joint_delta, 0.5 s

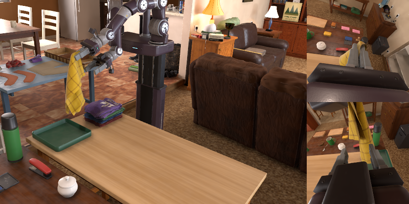R joints -43 38 45 75 48 -56 -17, 559 92 1196, 95 5 -31, 5 -100 1, 59. L joints -8 7 75 49 -3 -16 -170, 667 97 1295, 89 -15 -42, -11 -99 12, 7. Torso joints 973. Base. Camera 1645 1269 1711, -75 -52 -40, -58 81 5

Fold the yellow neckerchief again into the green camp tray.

R578471546514259508598497 L500499501501501499500499 B500500500
